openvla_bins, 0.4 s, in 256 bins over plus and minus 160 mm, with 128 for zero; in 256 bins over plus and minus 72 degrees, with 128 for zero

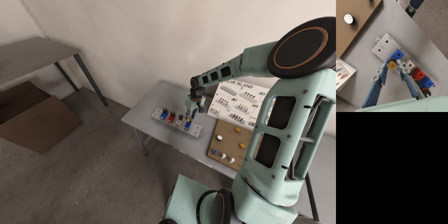R 150 37 746, 0 64 77, -87 38 -31, 33. Base. Head 24 50. Camera 694, 0 -64 -77

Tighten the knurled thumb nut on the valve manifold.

128 128 128 127 74 62 62 128 128 128 128 128
